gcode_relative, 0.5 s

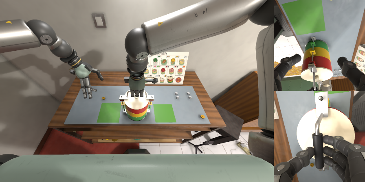R 455 1 279, 19 0 -98, -98 -1 -19, 13, tips 0 -17 145, 23 15 146, 0 14 147, -23 14 147. L 510 237 281, -3 -38 -93, 97 -25 6, 69, tips 0 44 145, 23 -101 131, 0 -42 147, -23 -102 130. Base. Head 0 52. Camera 130 2 698, 61 0 -79, 0 -100 0

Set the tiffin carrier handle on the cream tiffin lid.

T1 G91 G1 X-0.8 Y-0.1 Z-3.7 A0.0 B0.0 C0.0 S0.0
T2 G91 G1 X0.0 Y0.0 Z0.0 A0.0 B0.0 C0.0 S69.8
